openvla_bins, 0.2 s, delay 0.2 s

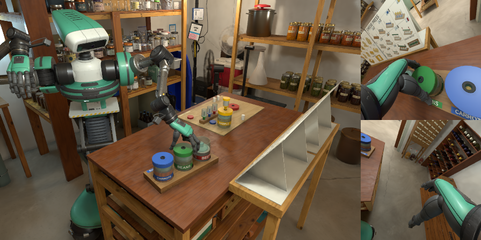R -608 -122 969, -1 89 45, 31 43 -85, 96, tips 15 -12 123, 21 106 124, 4 106 125, -13 107 122, -28 104 102. L 12 126 1027, -2 89 45, -97 -12 20, 91, tips 14 7 124, 23 -99 125, 6 -101 125, -10 -40 66, -21 -39 60. Base. Camera 686, 0 -89 -45

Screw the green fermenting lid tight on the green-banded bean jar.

128 128 128 128 128 128 255 128 128 128 128 128 128 128 128 128 128 128 128 128 128 128 128 128 128 128 128 128 228 128 128 128 128 128 128 128 131 128 128 128 128 128 128 128 128 128 128
